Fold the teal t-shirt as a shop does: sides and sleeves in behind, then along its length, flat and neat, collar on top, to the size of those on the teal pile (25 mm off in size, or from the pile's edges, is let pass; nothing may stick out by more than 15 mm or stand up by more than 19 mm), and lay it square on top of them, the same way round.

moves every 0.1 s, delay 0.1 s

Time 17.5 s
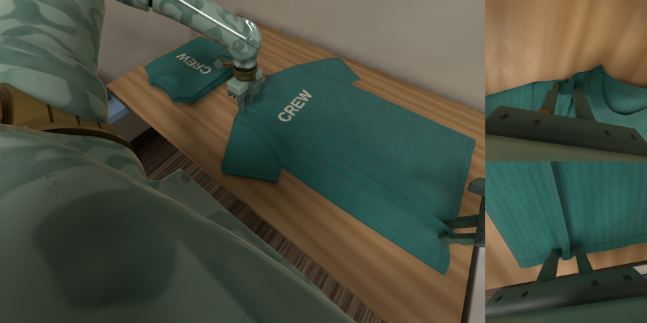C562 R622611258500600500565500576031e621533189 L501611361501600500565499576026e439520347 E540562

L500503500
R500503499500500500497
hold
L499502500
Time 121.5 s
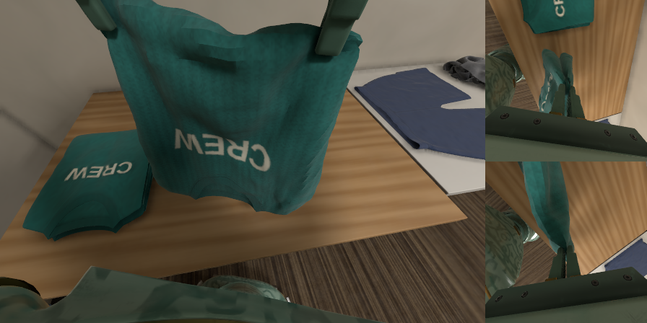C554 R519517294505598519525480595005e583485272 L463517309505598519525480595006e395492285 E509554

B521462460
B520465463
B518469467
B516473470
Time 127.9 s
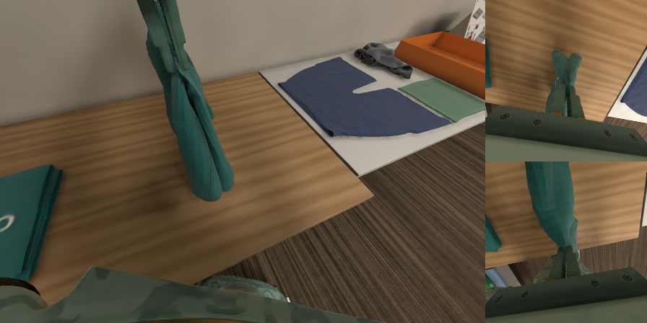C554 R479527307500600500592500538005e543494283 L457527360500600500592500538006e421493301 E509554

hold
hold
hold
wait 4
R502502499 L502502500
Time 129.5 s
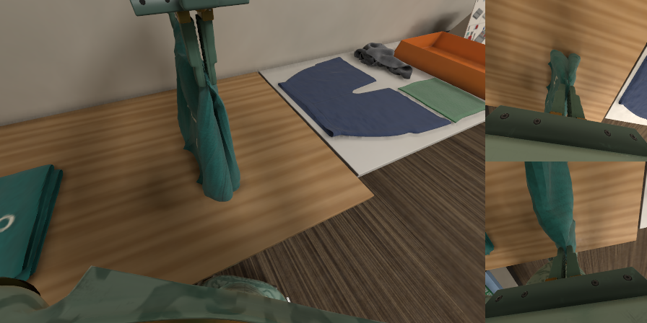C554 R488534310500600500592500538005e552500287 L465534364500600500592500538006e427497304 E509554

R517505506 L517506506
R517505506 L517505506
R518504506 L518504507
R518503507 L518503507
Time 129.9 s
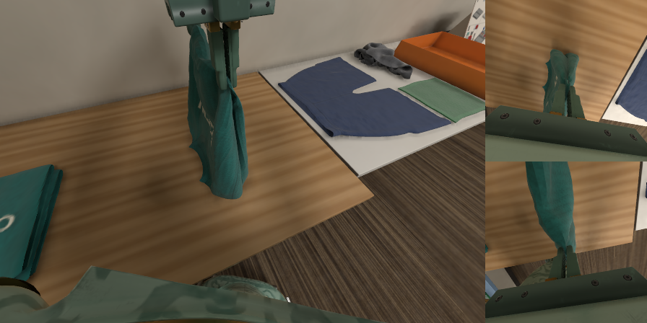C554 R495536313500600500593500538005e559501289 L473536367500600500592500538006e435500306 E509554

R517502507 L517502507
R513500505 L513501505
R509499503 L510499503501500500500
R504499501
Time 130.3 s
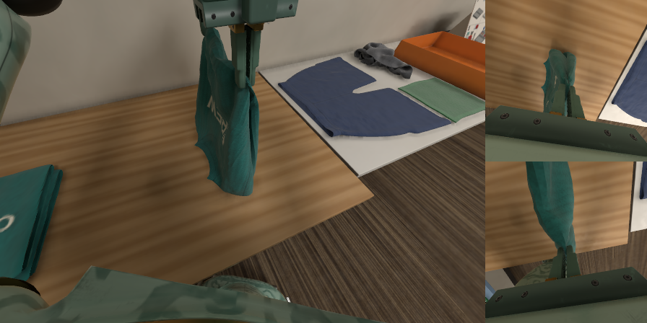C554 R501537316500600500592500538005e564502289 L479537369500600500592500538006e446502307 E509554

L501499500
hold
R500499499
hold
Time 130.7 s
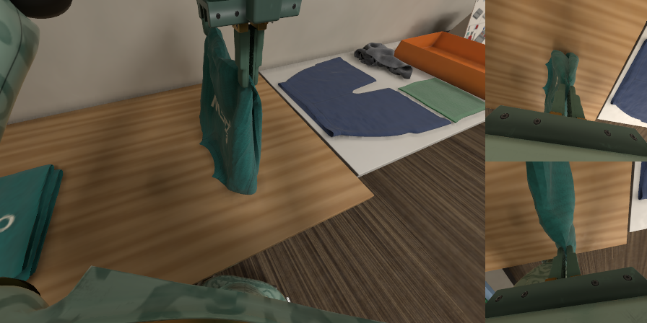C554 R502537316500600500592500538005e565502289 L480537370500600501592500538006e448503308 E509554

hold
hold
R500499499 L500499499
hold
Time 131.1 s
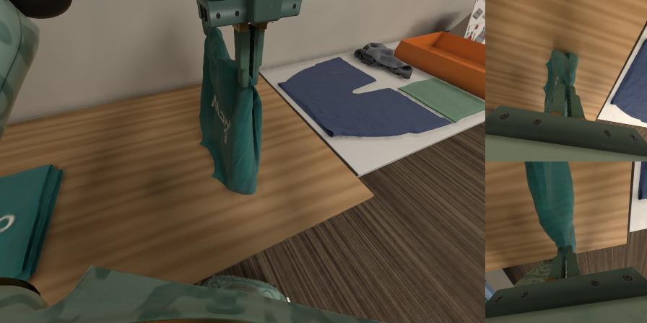C554 R502537316500600500592500538005e565502289 L480537370500600501592500538006e448503308 E509554

hold
hold
R500499499
hold
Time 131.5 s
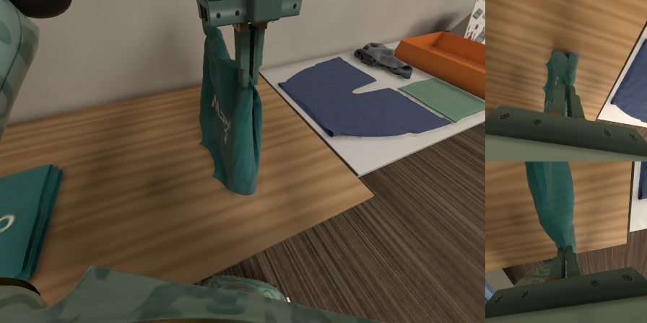C554 R502537316500600500592500538005e565502289 L480537370500600501592500538006e448503308 E509554

hold
hold
hold
hold
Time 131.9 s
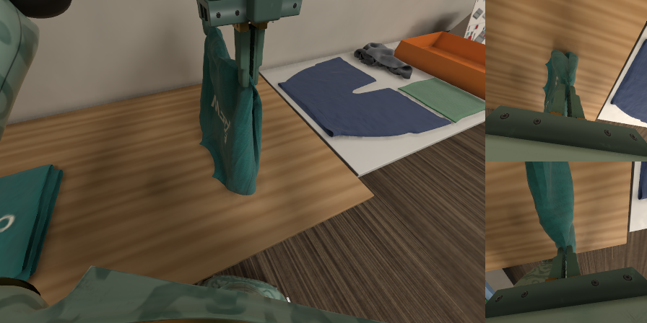C554 R502537316500600500592500538005e565502289 L480537370500600501592500538006e448503308 E509554

hold
hold
hold
hold
hold
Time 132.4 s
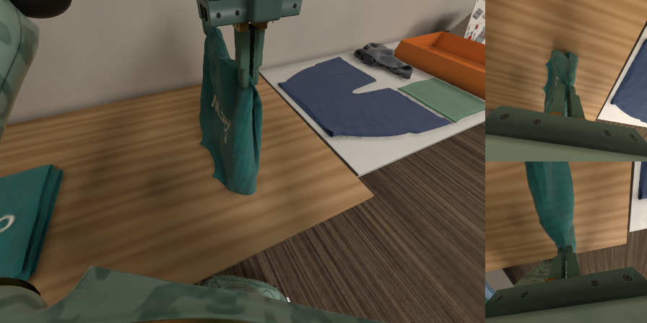C554 R502537316500600500592500538005e565502288 L480537370500600501592500538006e448503308 E509554

hold
R499499499 L499499499
R496499498 L496499498
R493499496 L492499496499501500500
R487500494 L487499493
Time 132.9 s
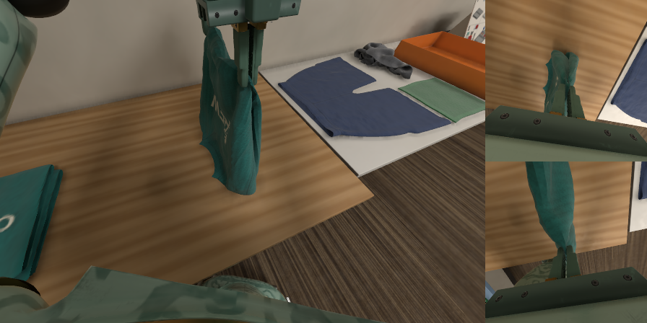C554 R501537316500600500592500538005e565502289 L479537370500600501592500538006e446502307 E509554

R483500492500499500500 L484499492
R481501491 L482500491
R482501491 L481501491
R483501492 L482501491
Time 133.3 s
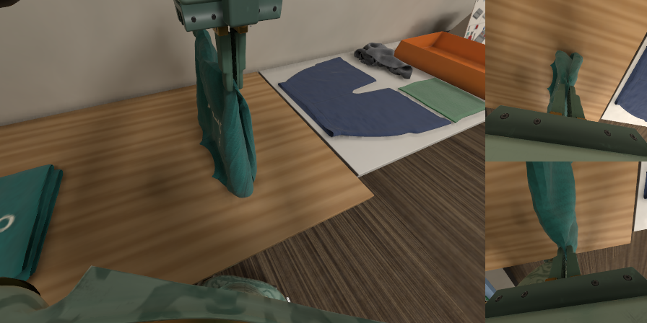C554 R495538313501600500592500539005e560502289 L473538367500600500593500538006e436500307 E509554

R483502492 L483501492
R483504491 L483503492
R483506492 L483506492
R483508492 L483508492
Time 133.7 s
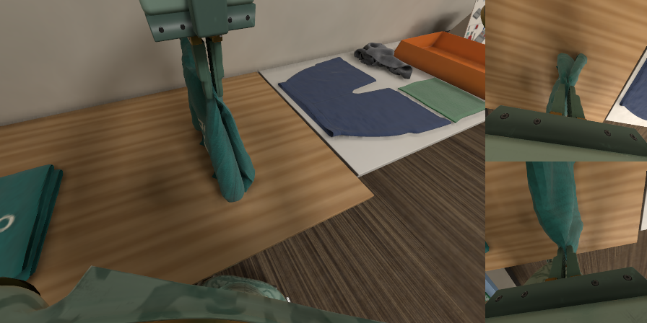C554 R488539310500600500592500539005e554502289 L465539364500600500593500538006e425500305 E509554

R485508493 L484509493
R488507494 L488507494
R492505495 L493505495
R496502497 L497502497
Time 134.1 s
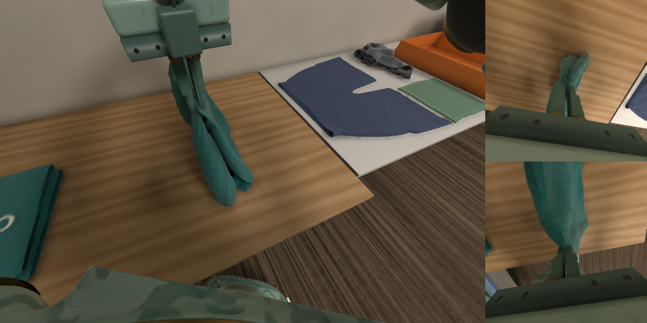C554 R481542307500600500592500539005e549505290 L459543361500600500593500538006e416501304 E509554

R499500499
hold
hold
hold
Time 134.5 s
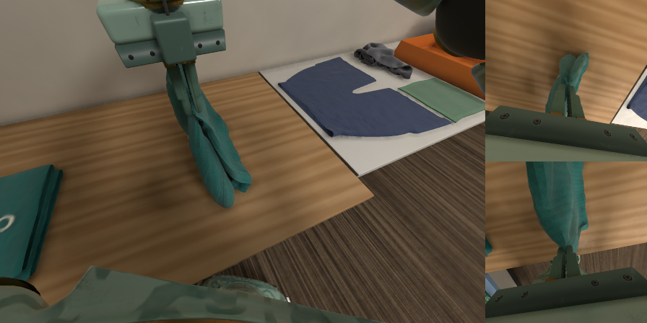C554 R480543307500600500592500539005e548505290 L458543361500600500593500538006e415502304 E509554

hold
hold
hold
hold
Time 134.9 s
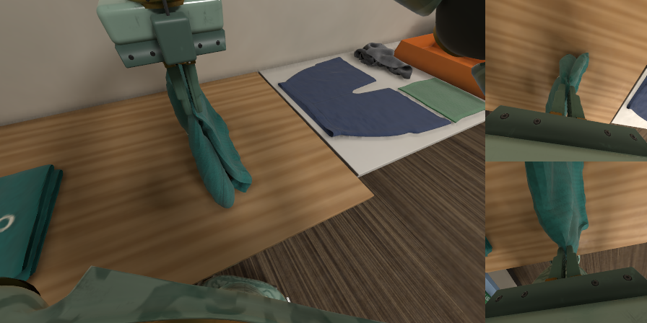C554 R480543307500600500592500539005e548505290 L458543361500600500593500538006e415502304 E509554

hold
hold
hold
hold
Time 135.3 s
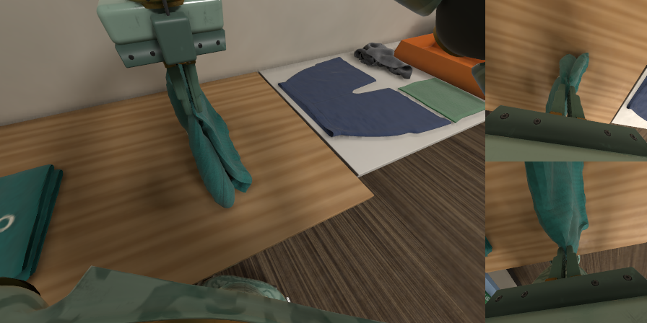C554 R480543307500600500592500539005e548505290 L458543361500600500593500538006e415502304 E509554

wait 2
R498505498500501502500 L497505498500499502500
R494511496499501504500e503518508 L493511497499499504500
R489519495498501506500e502526510 L489519495498499506500
R485525493497500508500 L485524494497500507500
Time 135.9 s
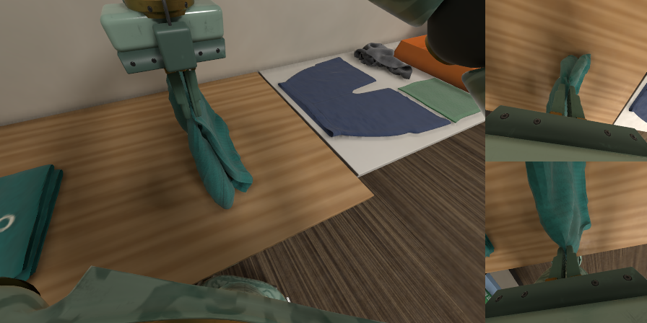C554 R479546306498600499592503538005e548509291 L457546360497600499592503538006e414503304 E509554

R483527492496500508500 L483527492497500508500
R482526492496500508500 L482527492497500508500
R482526491497500508500 L482526492496500508500
R482526491497500508500 L482526492496500508500
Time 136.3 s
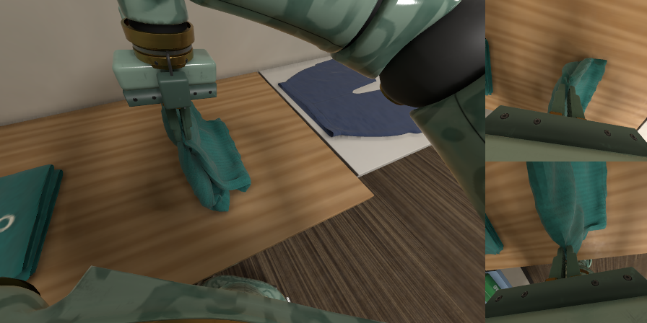C554 R472557304487599494592514538005e548521295 L450557357486599495591515538006e411506304 E509554

R482526492497500508500 L482526492497500507500
R481525491497500508500 L481526491497500507500
R481525491497500507500 L481526491497501507500
R482524492498501507500 L482524492498500506500
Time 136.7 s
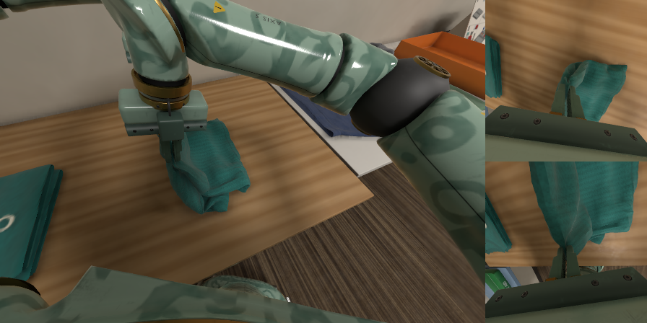C554 R464569300476596490589526537005e546534297 L442569354476596490589526538006e408510305 E509554

R485519493498500505500 L485520493498500505500
R489513495499500504500 L490513495498500504500
R495506497 L495505497
L499501498
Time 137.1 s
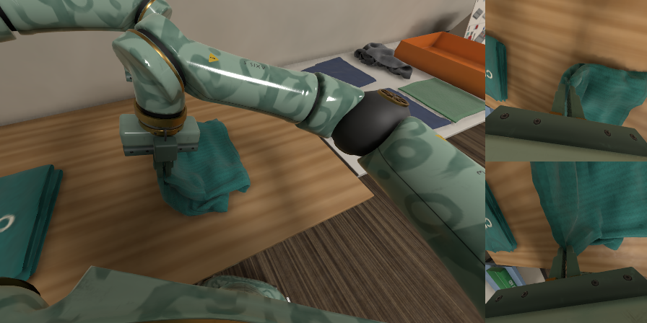C554 R458577298469594487587534536005e544543296 L435577351469594487587534536006e406513305 E509554

hold
R500499499499500500500
hold
hold
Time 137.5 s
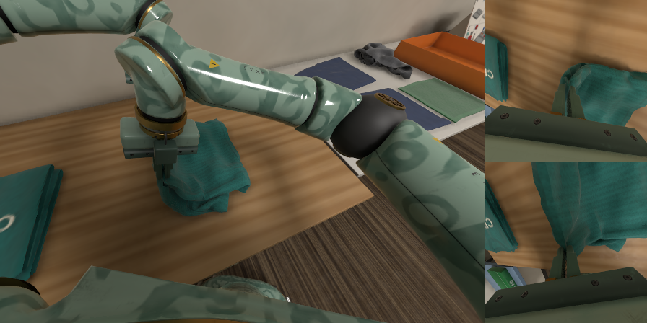C554 R457578297468594487587535536005e544544296 L435578351468594487587535536006e405513305 E509554

hold
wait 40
R500500500500500500510
R500500500500500500504
R500499499500500500510
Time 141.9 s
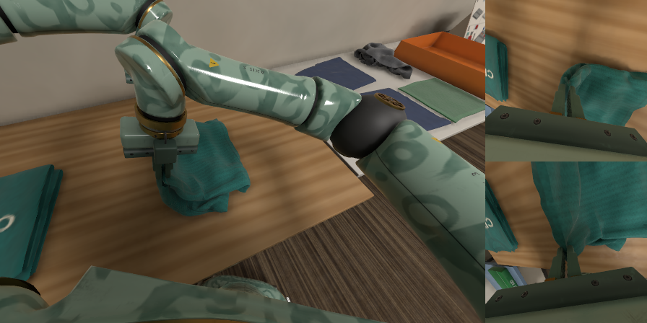C554 R457578297468594487587535535015e544544296 L435578351468594487587535536006e405513305 E509554

R501498499
R502496499501500500526
R503493500501498500500
R504490500501496500500
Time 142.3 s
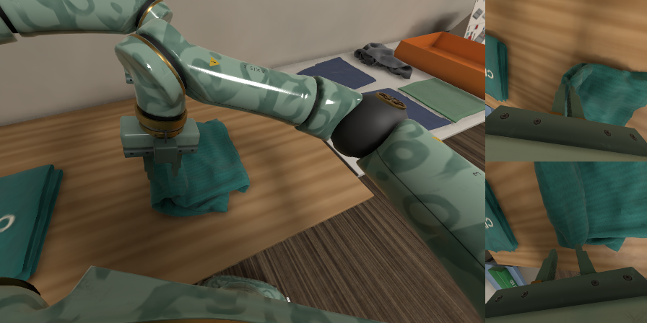C554 R458577297468594487587534536034e544543296 L435578351468594487587535536006e405513305 E509554

R506485501501495500500
R509481501502493499500
R511484501502492499500
R511490500502490499497e505493501
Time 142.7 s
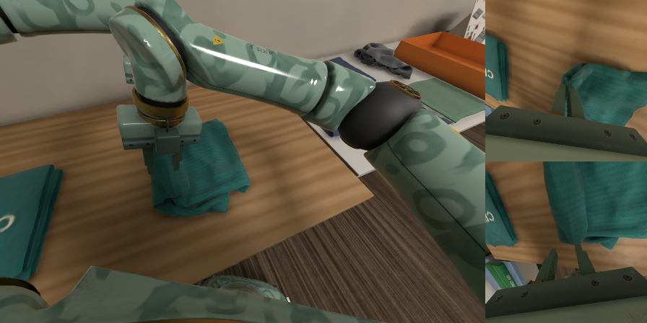C554 R460571298469594487584533543034e546538297 L435578351468594487587535536006e405513305 E509554

R512496501503487499500
R513499502503485498497
R515501501504484498500
R515502501504484498500
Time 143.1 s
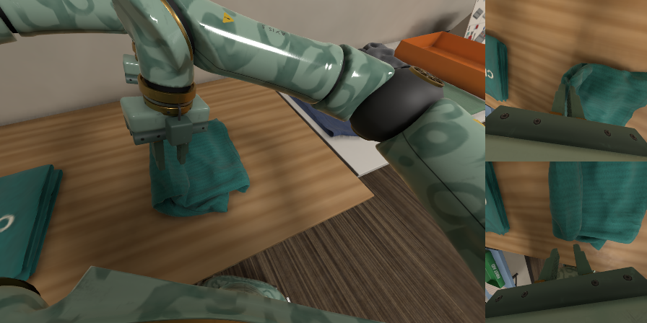C554 R465569298474595485575530559029e548535297 L435578351468594487587535536006e405513305 E509554

R516503502504484498500
R516504502504484498496
R517505502504484499500
R517505502503484499497
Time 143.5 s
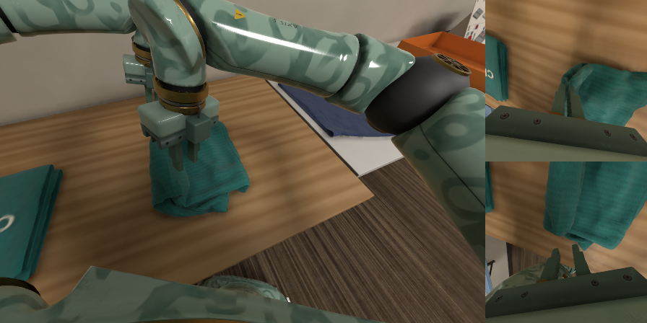C554 R472570299480597485560524577025e553532297 L435578351468594487587535536006e405513305 E509554

R518505502503484498500
R517505502504484498500
R517506502504484498500
R517507502504484498496
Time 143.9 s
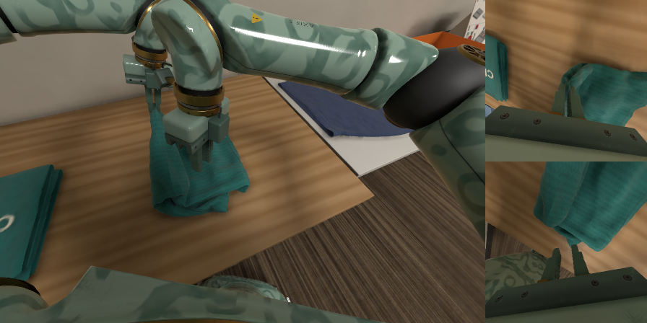C554 R480572300485598486540519590022e558530297 L435578351468594487587535536006e405513305 E509554

R517508502504484498500
R517507501504484498497
R516507501504484498500
R515508501504484499497
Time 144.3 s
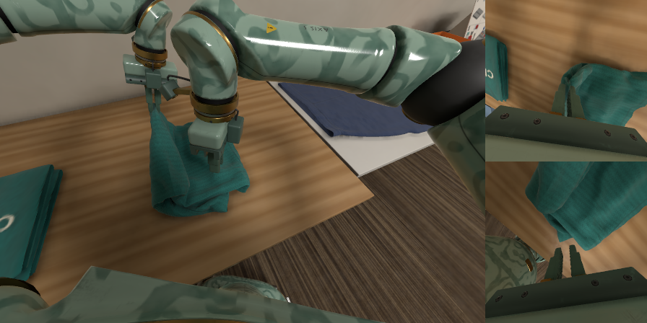C554 R487576301491599489517512598015e562528297 L435578351468594487587535536006e405513305 E509554

R515510500503485499500
R514512500503486498497e509506500
R514515500503487498500e508507500
R513518500503487499500e510505499
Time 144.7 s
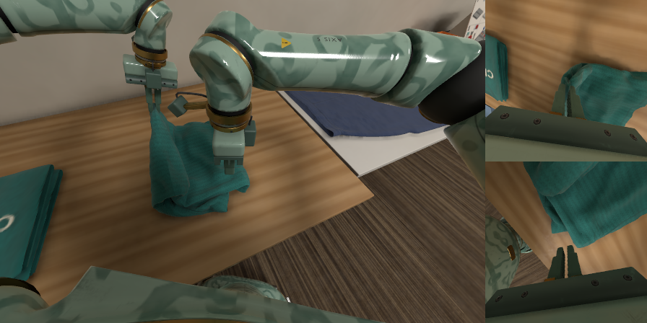C554 R493580302495600493495507600007e567528296 L435578351468594487587535536006e405513305 E509554

R513520500504487499500e510505499
R513521500504487499493
R512522499503487499500
R511520499502488499500
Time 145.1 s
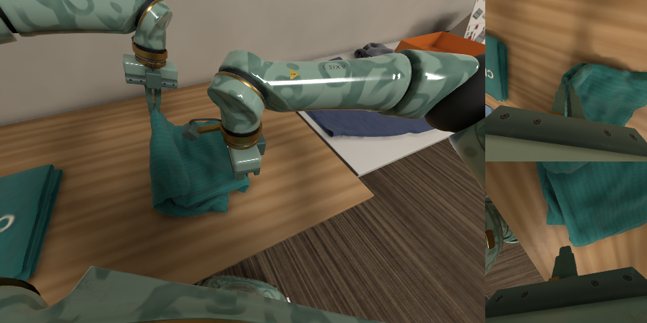C554 R499589302498600497475502597000e571531296 L435578351468594487587535536006e405513305 E509554

R508516499502491499500
R505510500502494499500
R503505500
hold
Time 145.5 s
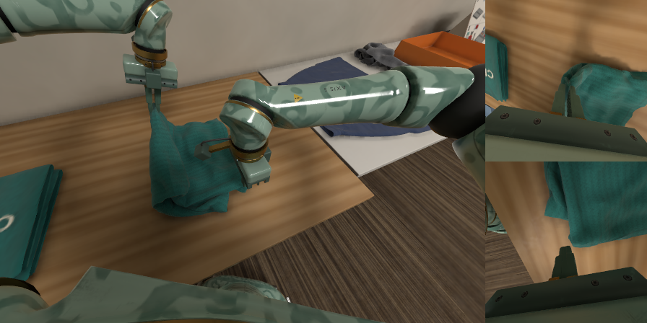C554 R502596302499600500462500593000e574533296 L435578351468594487587535536006e405513305 E509554

hold
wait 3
R499500500
hold
hold
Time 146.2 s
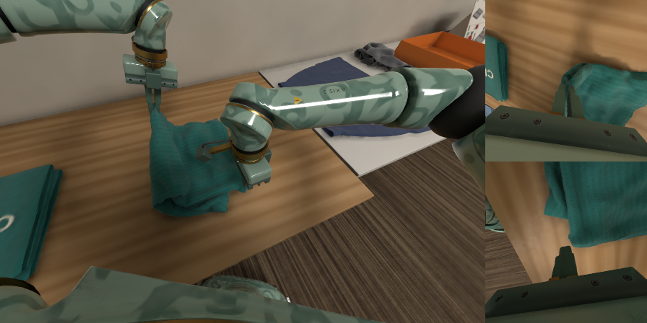C554 R503597302500600500462500592000e574533296 L435578351468594487587535536006e405513305 E509554

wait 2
R500503498
R500507497
R501512496
R501515495
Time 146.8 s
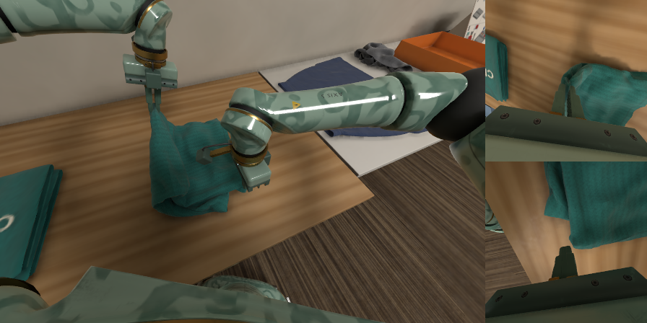C554 R503599301500600500462500592000e574534296 L435578351468594487587535536006e405513305 E509554

R500516496
R500515497
R500514498
R500514499
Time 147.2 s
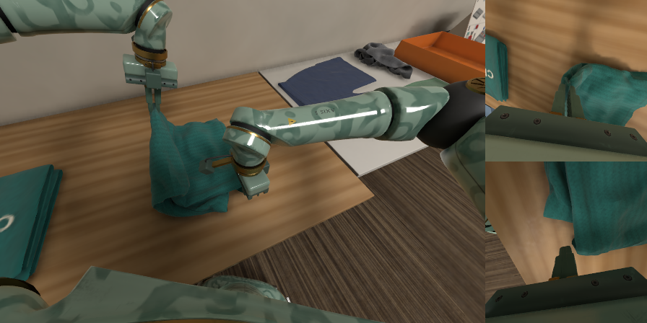C554 R503606300500600500462500592000e574538296 L435578351468594487587535536006e405513305 E509554

R499512501
R498510504
R497506506
R497502507
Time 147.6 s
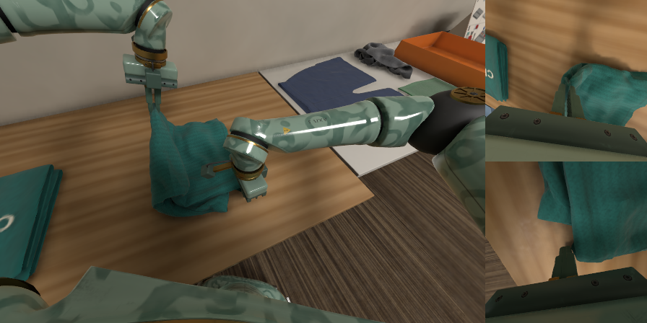C554 R502611301500600500462500592000e573542296 L435578351468594487587535536006e405513305 E509554

R497500507
R497499505
hold
hold
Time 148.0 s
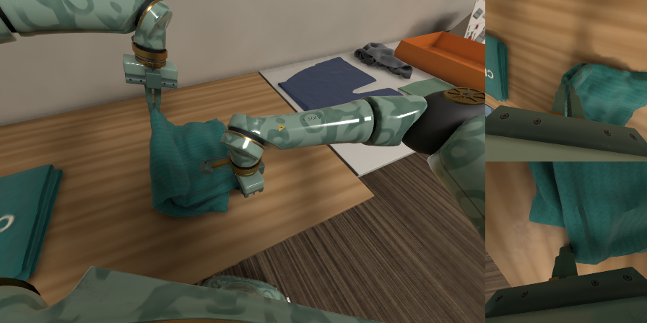C554 R501611304500600500462500592000e571542296 L435578351468594487587535536006e405513305 E509554

R500500500
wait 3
R500500499
R500501499
hold
R500501500
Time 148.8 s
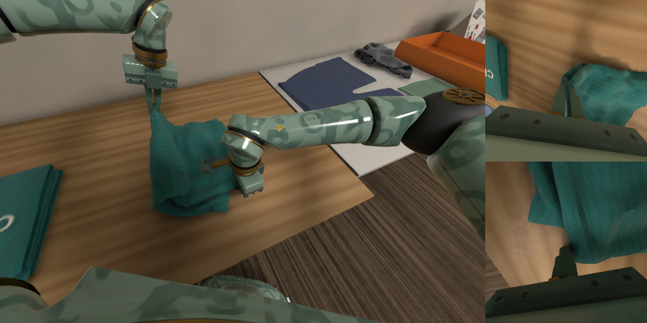C554 R501612304500600500462500592000e571542296 L435578351468594487587535536006e405513305 E509554

R500501500
R500501499
R500501499
R501501499
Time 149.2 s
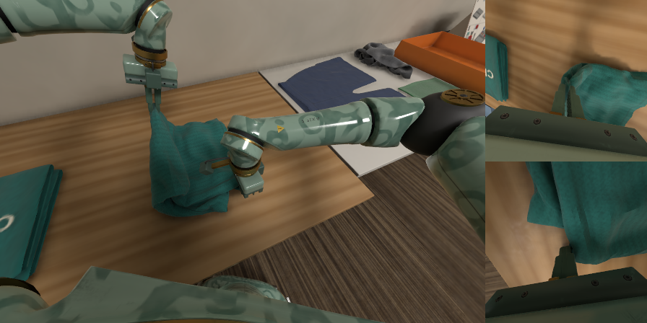C554 R501612304500600500462500592000e571543296 L435578351468594487587535536006e405513305 E509554

R502501498
R504501495
R507501492
R509501490
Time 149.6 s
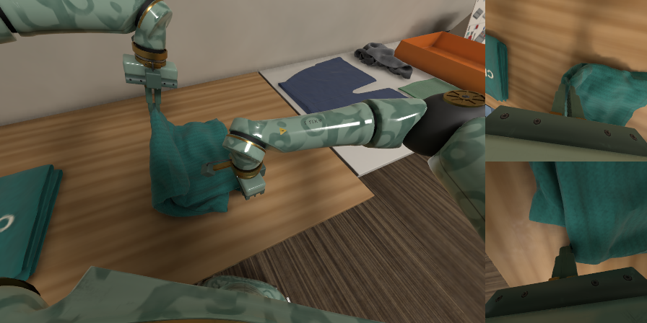C554 R502613303500600500462500592000e572543296 L435578351468594487587535536006e405513305 E509554

R510501488
R511501487
R512501487
R512501487
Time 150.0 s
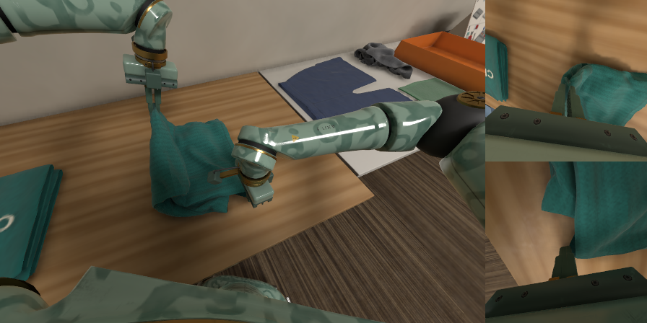C554 R506613298499600501462499592000e576543295 L435578351468594487587535536006e405513305 E509554

R512501486
R511500486
R511500487
R511501488
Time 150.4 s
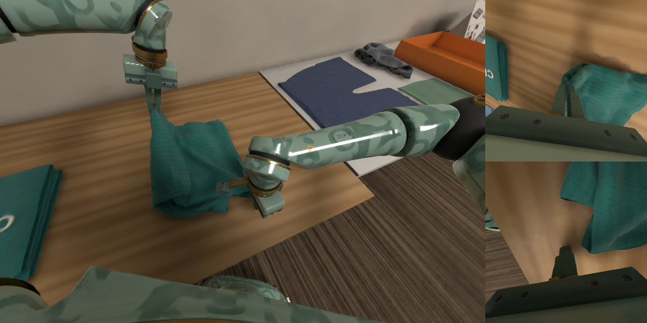C554 R511613292500600500462500592000e581543294 L435578351468594487587535536006e405513305 E509554

R510501488
R509501489
R507501492
R505501494
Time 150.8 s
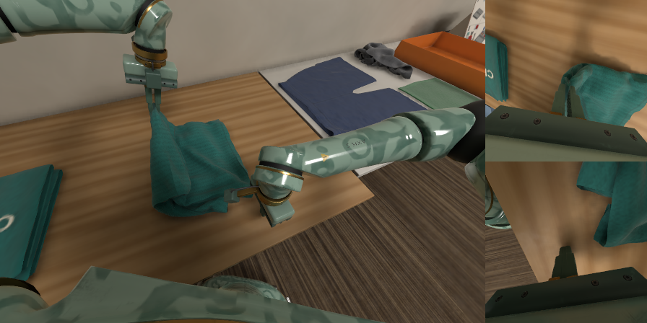C554 R515613288499600501462499592000e585543292 L435578351468594487587535536006e405513305 E509554

hold
hold
hold
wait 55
R501496499499500499510
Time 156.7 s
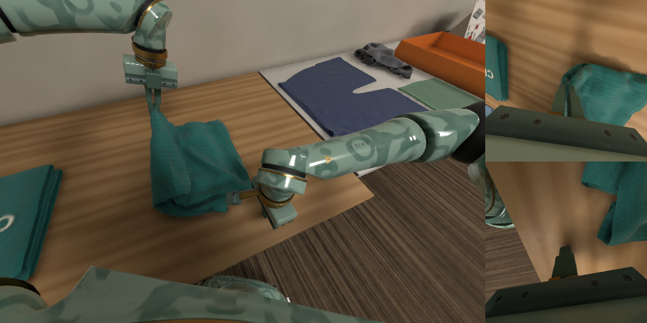C554 R516613287500600500462499592000e586543292 L435578351468594487587535536006e405513305 E509554

R501491501499500499514
R499486504
R498483507500500500511
R496482511
